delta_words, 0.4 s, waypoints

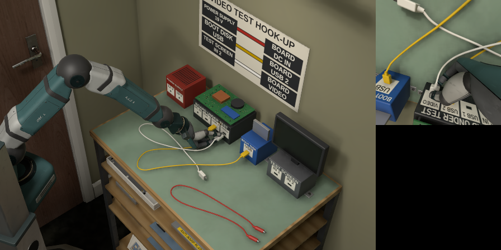R 99 1342 1321, 97 11 23, -13 99 8, 0, tips 14 35 124, 16 56 125, 7 45 63. Base. Camera 1382, 0 70 72, 100 0 0

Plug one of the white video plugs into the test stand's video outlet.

R right 4 down 2 away 2 tipaway 0 open 1t503512496i502487495m500500500 B500500500
